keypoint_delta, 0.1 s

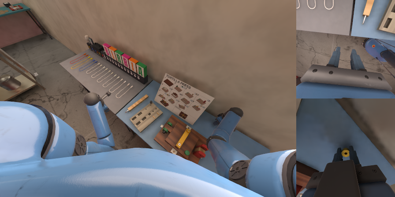R 594 840 278, 0 100 0, 97 0 25, 25. L -323 672 337, -8 97 23, 69 22 -69, 34. Base. Camera 870, 0 84 54, 100 0 0

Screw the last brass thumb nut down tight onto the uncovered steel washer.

R462475478525501505476501496 L499500499500500501500500501 B500500500
